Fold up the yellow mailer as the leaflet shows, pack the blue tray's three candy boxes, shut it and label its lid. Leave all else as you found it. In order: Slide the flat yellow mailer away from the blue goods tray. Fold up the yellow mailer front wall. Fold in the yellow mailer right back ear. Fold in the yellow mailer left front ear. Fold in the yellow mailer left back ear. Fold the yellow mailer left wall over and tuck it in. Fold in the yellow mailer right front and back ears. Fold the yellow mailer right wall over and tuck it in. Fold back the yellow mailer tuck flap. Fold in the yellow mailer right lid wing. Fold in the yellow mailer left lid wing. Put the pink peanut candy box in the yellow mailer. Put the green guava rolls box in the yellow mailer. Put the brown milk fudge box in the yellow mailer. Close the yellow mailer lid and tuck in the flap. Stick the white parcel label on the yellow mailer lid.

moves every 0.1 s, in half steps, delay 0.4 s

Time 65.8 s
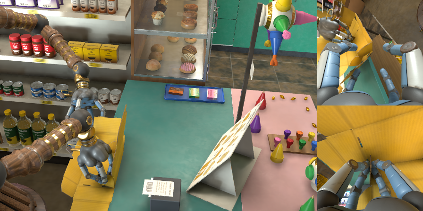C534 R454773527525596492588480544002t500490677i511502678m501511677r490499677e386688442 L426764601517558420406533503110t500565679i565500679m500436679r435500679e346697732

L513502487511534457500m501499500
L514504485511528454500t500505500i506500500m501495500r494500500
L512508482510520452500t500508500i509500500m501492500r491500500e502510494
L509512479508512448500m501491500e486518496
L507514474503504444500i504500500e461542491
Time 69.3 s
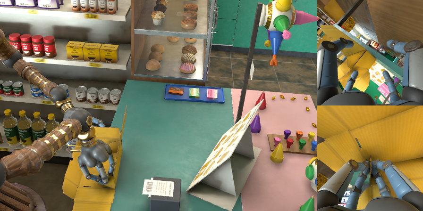C534 R454773526526596492588480544002t500490677i511502678m501511677r490500677e386688442 L431776590561541433475591533133t500577679i577500679m499425679r423500679e311735707

L501486496499500504500t500494499i490500498m502510499r510500499e516494505
L501484496t500488498i483500497m502516498r517500498e511498502
L501484496501500503500t500488498i482499497m502516497r517500497e509498501
L502488497t500488497i481499496m501517496r517500496e512498503
L503490495500504500500t500484496i475499493m501523493r523500493e519494508
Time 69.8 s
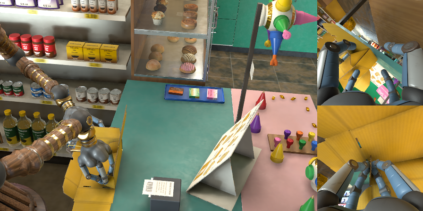C534 R454773526526596492588480544002t500490677i511502678m501511677r490500677e386688442 L431774589559543432472590532115t500568679i568500679m498434679r432500679e315734709

L503492495501506498500t500484496i476499492m500521493r522500493
L505492496501506498500t500492498i486499496m501511497r511500497
L503494495503506499500t500509505i517499507m501484507r482500507
L504494493502504497500i525498510m501475510
L503492492502504497500i527498508m502470510
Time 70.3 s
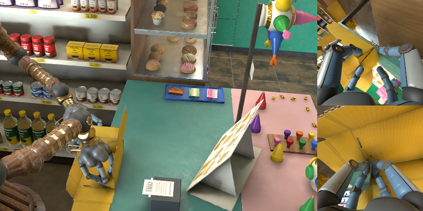C534 R454773526526596492588480544002t500490677i511502678m501511677r490500677e386688442 L432770587558544431471590533068t500547675i542501674m499459673r461500673e318733710

L503492488501504498500i517498503m504473507
L505492484503506499500i501500499m506473506
L505494484i494500498m507476504
L503496488504506498500t500495500i496499498m505503501r504500500
L502496489505508496500t500490500m503514498r510500500
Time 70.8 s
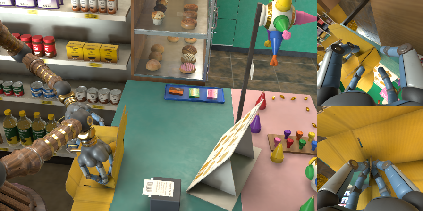C534 R454773526526596492588480544002t500490677i511502678m501511677r490499677e386688442 L433768587556544429474590536077t500553679i559500681m496456676r448500678e323730713

L504496491507510497500t500488500r511500500
L504496491507512497500t500488500m503516498r511500500
L504498491507512497500t500495500m503515499r510500500
L504498491507512497500t500495500m503515499r505500500
L502498489507512497500m503515499r504500500
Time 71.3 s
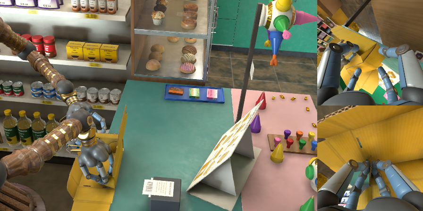C534 R454773526526596492588480544002t500490677i511502678m501511677r490499677e386688442 L434767585552544427479590539084t500546679i559502679m497443680r452500679e329727715

L504498491507512497500t500494498i491498498m503509496r505500497
L504498491507512497500t500487494i478498495m503519491r517500492
L504498491507512497500t500480490i465498489m503529485r529500485
L503498492507510497500t500480489i465499487m503531484r528500484
L504498491507510497500t500490494i480500492m503519491r514499492
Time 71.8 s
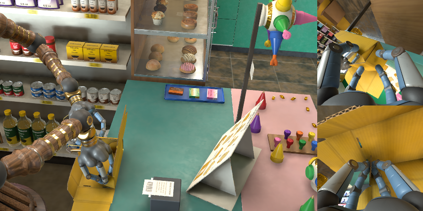C534 R454773526526596491588480544002t500490677i511502678m501511677r490499677e386688442 L435765583546547424486588546060t500536679i559502679m497456680r463500679e342718719

R494520501502500508500 L505500489504506501500t500499500i496500499m503503500r497499503
R496516502502500511500 L507502486500498507500t500505503i504499502m503494505r486500510
R496512502501500513500 L506506483497492512500t500508505i510499504m503488507r482500510
R498508503501500513500 L506508480495492511500t500512506i515498505m502482509r481500509
R497508505 L504510479496494509500t500511506i513499504m502484507r485500507
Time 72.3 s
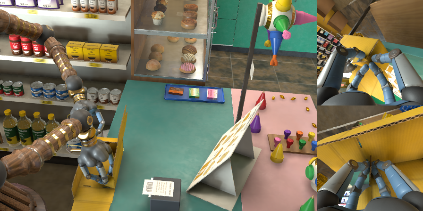C534 R454773526526596491588481544002t500490677i511502678m501511677r490499677e386688442 L436764581539550423494585552021t500519670i534501672m497479668r492500663e354708722

R494508506 Lt500508504i508499502
L498508484
L498508484499500502500t500499500i497499499m501501500r495501504
hold
L500510486500502507500
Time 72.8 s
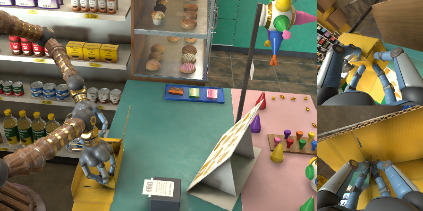C534 R455773526522597492588484544002t500490677i511502678m501511677r490499677e387687443 L438765580539551424484586549047t500530676i549501678m499463676r476499672e355710720

L508512488500508519500e570448498
L515514488499510523500t500498500e595424497
L515512488500506514500e569450493
Lr491503508e535484490
hold
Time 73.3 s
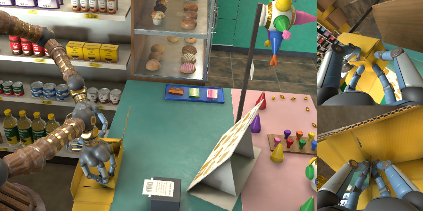C534 R455773526522597492588484544002t500490677i511502678m501511677r490499677e387687443 L438765580538552423481585548050t500531677i550501678m500461677r476498671e355710720

hold
L497510493503498502500
L497510498508492505500
L500514493515492524500
L503520488517496540500
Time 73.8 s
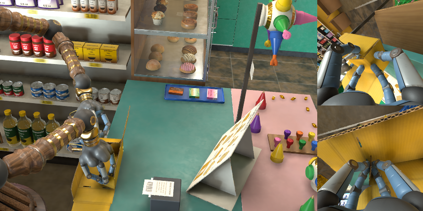C534 R455773526522597492588484544002t500490677i511502678m501511677r490499677e387688443 L439765581531554422476584549048t500530677i553501678m501462676r481497668e365700721

L503516488511500527500
L501508491506500509500r499499501
L499506494
hold
R498498499500500500500 L498498499500500500500
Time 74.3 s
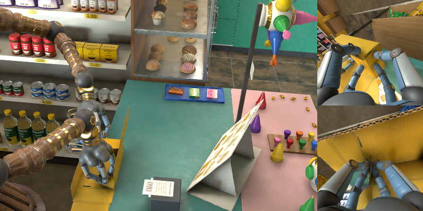C534 R454773526522597492589484544002t500490677i511502678m501511677r490499677e387688443 L439767580524566429460574554049t500529677i551501677m502461677r472502675e369700719

hold
R497502501
hold
hold
hold
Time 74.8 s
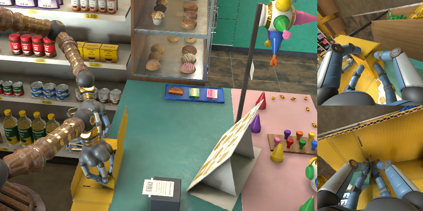C534 R455772525523597491588483544002t500490677i511502678m501511677r490499677e387687442 L439767581523567429459573555049t500530677i550501677m501461677r470502676e371699718

hold
R495512508501500506500 L501510496501500503500
R493518514502500508500 L500516493502500504500
R491518513503498507500 L500516493502498504500
R491518511503498507500
hold
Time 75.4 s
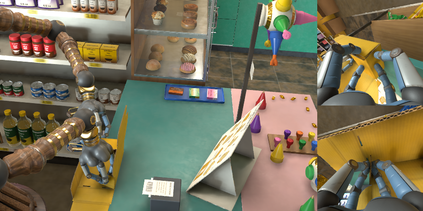C534 R455772525522597491589484543002t500490677i511502678m501511677r490499677e387687442 L439767581523567429459573555049t500530677i550501677m501461677r470502676e371699718

hold
hold
hold
L503500499492504487500
L504496505482508476500
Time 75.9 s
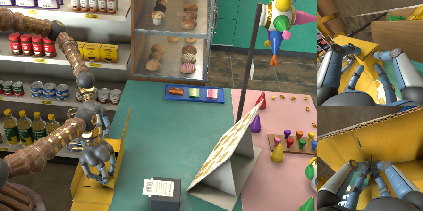C534 R454773526521598492589485543001t500490677i510503678m500511677r490499677e387688443 L439768581523568430457571556048t500529676i550500677m502461677r470501676e371699717

L503498507479508481500
L501502506480508490500e502482508
L504508505482508495500e490510501
L505510503487508498500t500497500i496500500m500504500r502498500e473544490
L504512498492506505500t500498500m499505499e487534487
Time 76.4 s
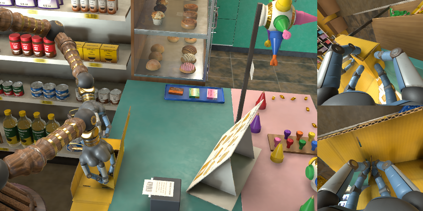C534 R454773526521597492589484543001t500490677i510503678m500511677r490499677e387688443 L440768581526561425466578552051t500531677i550500677m501460677r470502676e368700720

L502516494500502514500e520502487
L501518491508500524500
L498516489513498528500
hold
L498510492503500507500
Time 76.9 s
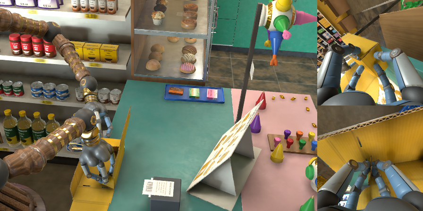C534 R454773526521597492589484543001t500490677i510503678m500511677r490499677e387688443 L440768582522549416472586543049t500528677i550500678m501459678r471500676e364702720

L498508492t500499500i494499499m497507499r502500500
Lt500498499i493499498m496508498r503500499
L498508492504500505500i492499498m496509498r504500499
L498506492511500517500t500497498i491499497m496510496r506500498
L497504491518500528500t500496498i490500497m496511496r506500498
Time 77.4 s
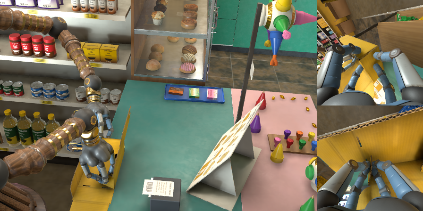C534 R454773526521597492589484543001t500490677i510503678m500511677r490499677e387688443 L440770582515557419459578548048t500528677i550501678m504460677r472500676e373695719

L498504492520500532500i489499497m497511496r507500497e573442464
L498504492519500534500t500497499i489498497m497511497r508499497
L497502493518500535500i490497497
L494498494515500536500t500499500i492496498m495508498r506499499
L494496494512502536500t500501500i494494498m495507498r504499499
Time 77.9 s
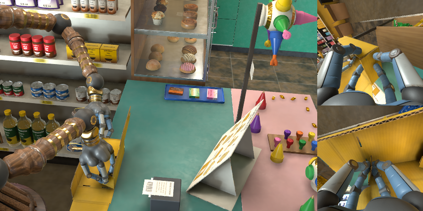C534 R454773526521597492589484543001t500490677i510503678m500511677r490499677e387688443 L440770582509564424451570553042t500525675i547502677m503463676r472501675e381688717

L496496495512502536500t500502501i497493499m495505499r503499500e545492453
L500496493515504536500t500503502i499494500m496503500r501498500
L504494493515504536500t500512504i491496502m496499503r490498504
L510494492517504533500i488495502m495499504r488498504
L509498494514504523500i487495502m494498504r489497504
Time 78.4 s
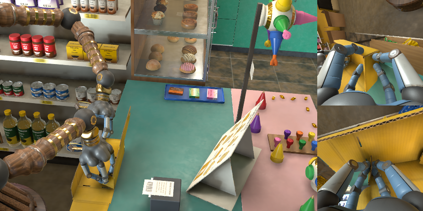C534 R454773526521597492589484543001t500490677i510503678m500511677r490499677e387688443 L439770581488574434434543561039t500523675i544506677m504465676r474502675e394678708

Li488494500m493499503r492498503
Li489494498m493499501r496498501
L501506503i489495497r499499500
Li490496497m494499500r503500499
R500500500500500500500 L500500500500500500500i490496496r505501498
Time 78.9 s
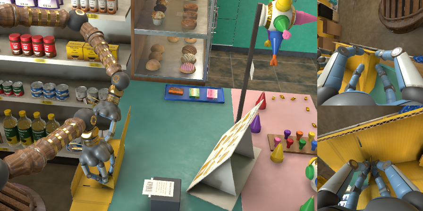C534 R454773526521597492589484543001t500490677i510503678m500511677r490499677e387688443 L440767580465575444428517567050t500534678i541503680m504464679r464501679e405675695

Li489496496r506501498
Li494499497m495500500r507500498
Li504502500r506499498
Li507503501m495500499r506498498
R497506505 L499502502r506498498
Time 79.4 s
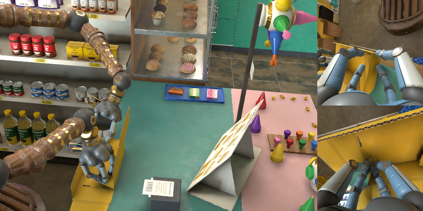C534 R454773526522597492589483543002t500490677i511502678m500511677r490499677e387688443 L440766580462574445428514568052t500536679i535498680m500464680r459500680e406675694

R495514508502498508500 L499502504503498502500i504501501
R492518509501498510500 L508502503511502505500r506497498
R492518509 L521500497521506504500
R494516506501500506500 L527498489527508499500t500503500i503500500m495498499r502497499
R495516504 L521498485528508487500r501496499e542442439
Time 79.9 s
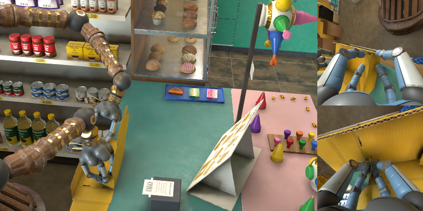C534 R455772526522597492589484543002t500490677i511502678m500511677r490499677e387688443 L440767580463575445428514568053t500536679i534499678m500463680r463501679e405675694

L513500487524506478500m495497500r500495500e532434454
L507504490521502471500r500495500
L504508491520502465500r500495500
L503510492522502462500t500498499m497499500r499496499
L504512491523502465500t500497499r499497500
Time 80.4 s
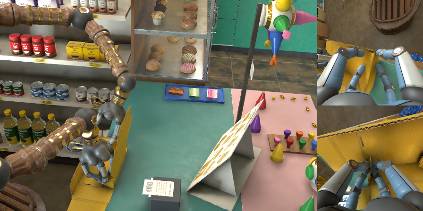C534 R454773527520598492589486543001t500490677i510503678m500511677r490499677e388688444 L445767580462584462432502573057t500539679i537499679m499463678r465502678e414665683

L505518489524502470500r499498500e524446423
L507524490524502478500t500498499i499501500m499499500r499499500e523466417
L508530491525502488500t500496499i495501499m501505499r504501499e520490418
L508528491519500496500t500493498i490500497m501510497r509502497
L503516495t500491497i489500496m500512496r512501496
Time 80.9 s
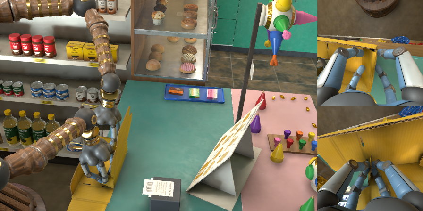C534 R454773527520598492589486543001t500490677i511503678m500511677r490499677e388688444 L447769578490598482435507576060t500540679i538499679m499461678r463498678e419646672

Lt500492497i493500497m499507498r508499497
Lt500494498i499500499m499502499r504498499
Lt500497499i504501501m498497501r500498500
L496502495500500500500t500499500i505500502m498496502r499499501
Lt500493497i498500499m498502499r506498498
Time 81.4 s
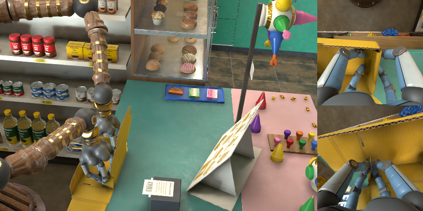C534 R454773527520598492589486544001t500490677i511503678m500511677r490499677e388688444 L450775578500600500436500577054t500539679i530500676m500466677r466501677e424641656

L499502497500502500500t500484493i484500492m498516492r519498491
L500502500t500475488i472500484m498530484r531498483
L502500501498502499500t500477488r530498483
L503498499i481503489m496520490
L501498498500502500500t500483491i487506493m494511494r524496485
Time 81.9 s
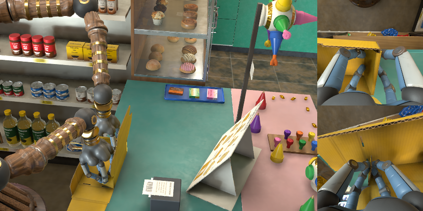C534 R454773527520598492589486543001t500490677i511503678m500511677r490499677e388688444 L450775578500600501436499577054t500538678i531500677m500465677r466501677e424641656

L502496497t500488494i492506496m495505498
L502496497499502502500t500491495i494505497
L504496498498504499500m496502499
L503496499
L503496499500502500500i494506497r519496488
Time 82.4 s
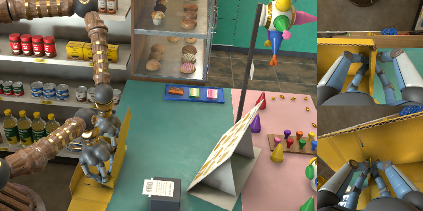C534 R454773527520598492589485543001t500490677i510503678m500511677r490499677e388688444 L451776579500600501438499578018t500524672i513499667m500486668r479502672e424642657

L502498501m495502499
L503498502500504500500
L502496504i494507496
L502496504r518495488
Li493508496m495502499
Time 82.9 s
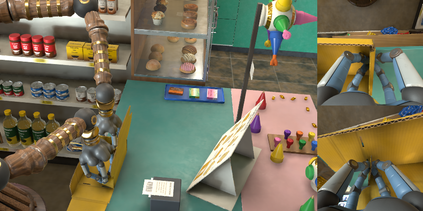C534 R454773527520598492589485543001t500490677i511503678m500511677r490499677e388688443 L452776580500600501439500580018t500523672i513499668m500485669r480501671e423642657

Lm494502499
L497496501
Li493509495r518495487
hold
Lr518494487
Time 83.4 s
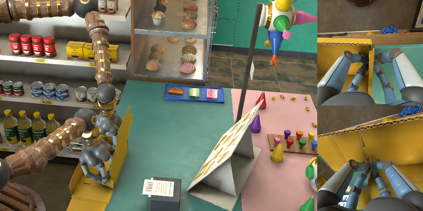C534 R454773527520598492589485543001t500490677i511502678m500511677r490499677e388688444 L453775580500600501441500581016t500521671i514499668m500485669r482501671e423642658

L499498502
Li493510495m493501499
hold
Li493511495r519494486
L498496503m493501500r519493486
L498494503
Li493512495
Lm492501500
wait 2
L496500502i493513495
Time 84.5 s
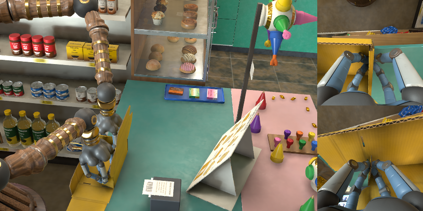C534 R454773527520598492589485543001t500490677i511502678m500511677r490499677e388688444 L453775580500600501441500580016t500521671i514500668m500485669r482501671e423642658

L496504502r520492485
L499506502
L499506502m492500500
Li493514495
hold
Lr520491485
Li493515494
L499500502r520491484
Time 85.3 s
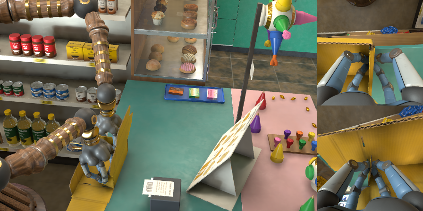C534 R454773527520598492589486544001t500490677i511503678m500511677r490499677e388688444 L453776580500600501440500580017t500521671i514500668m499484670r482501671e423643658

L499504502t500494497e502506494
L497508501i492516494e502508494
L497510501500502500500e502510494
L497514501r520490485e502512494
L497514501
Lt500495497i490500495m501511492r514499492
hold
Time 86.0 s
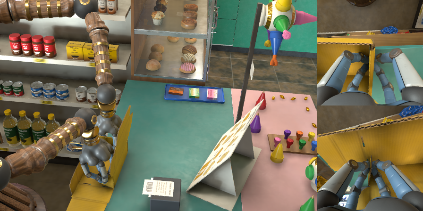C534 R454773527520598492589486544001t500490677i511503678m500511677r490499677e388688444 L453777580500600501440500580017t500521671i514500668m499484670r482501670e423643658

L497514501
Lm498508495r512497493
L496504499i491503495m497507496r511496494
L496500499
L496496499i491504494
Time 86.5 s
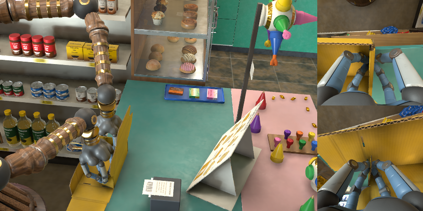C534 R454773527520598492589486544001t500490677i511503678m500511677r490499677e388688444 L454778581500600501441500581015t500520670i514499668m501485668r483502669e424643657

L496494499m497507496r511495493
L498490499500502500500
L498488499i491505493m496507496
L498488499
L498488499r511494493
L500490500i490506493m496506496
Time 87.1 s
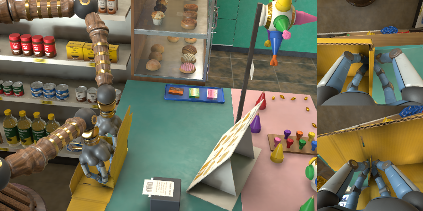C534 R454773527520598492589486544001t500490677i511502678m500511677r490499677e388688444 L453777580500600501441500581015t500520670i513498668m501485668r484503669e424643657

hold
Lr512493493
Li490507493
Lt500496498i492504494m497505497r509496494
L498496499t500499499i497502498m499502499r504498498
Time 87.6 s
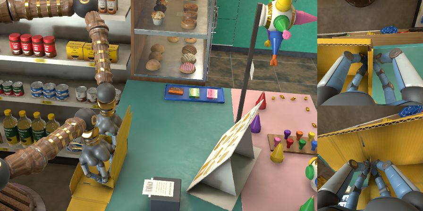C534 R454773527519598492589486543001t500490677i510502678m500511677r490499677e388688444 L453775580500600501442499581015t500520670i513498668m500485669r484503670e423642658

Lt500501500i501500500m500499500r499500500
L498496496t500501500r499500500
L498496496t500501500i502500500m500498500r498500500
L498498496t500501499i502500500m500498500r498499499
L498498496
Lr500498499
L497498498
hold
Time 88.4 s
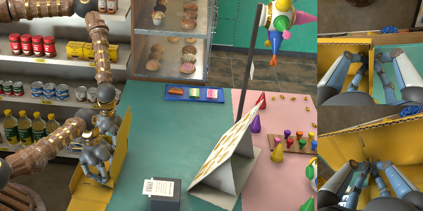C534 R454773527520598492589486543001t500490677i510503678m500511677r490499677e388688444 L453775580500600501442499581019t500523671i515498669m501484669r481505671e423642657

Lr501497499
Lt500499498i502500500m500498500r500497499
L499496502t500510504i515501506m499485506r487495505
L501492503t500517507i520501508m499481508r479494508
L501490506t500520508i520501508m499481508r476494509
L500488507t500510504i513501505m500488505r486498505
L500474507t500502501i508501502m500493502r496501501e498482503
L499456504i504501501m500496501e496470507
